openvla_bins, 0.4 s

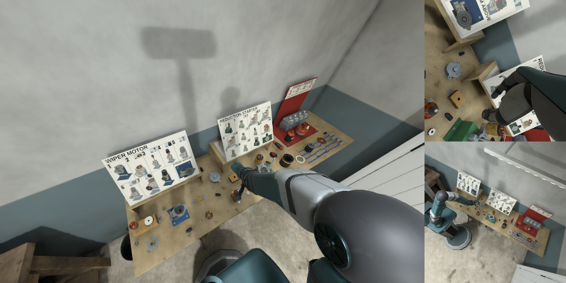R 148 170 741, 33 43 84, -53 -65 54, 16, tips 15 25 125, 16 68 126, 6 44 74. Base. Head 62 50. Camera 961, 0 -64 -77

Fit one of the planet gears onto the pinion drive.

79 159 119 143 110 77 42 128 128 128 128 128 128 128 128 128 128 128 128 128 128
